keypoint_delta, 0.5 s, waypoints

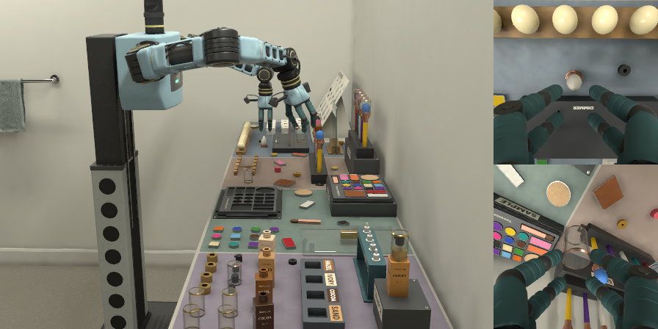R 178 386 1836, 31 94 15, -43 0 90, 29, tips 19 -22 131, 19 23 131, -19 20 131, -19 -20 131. L 71 517 2424, 0 100 0, 7 0 100, 28, tips 18 22 131, 19 -22 131, -19 -22 131, -19 22 131. Base. Camera 1424, 0 27 96, 100 2 0

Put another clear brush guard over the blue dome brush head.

R549474558498501507501500499t500502499i500498500m500499500r500501500 L498500500502500501502500501t500500500i500500500m500500500r500500500 B500500500
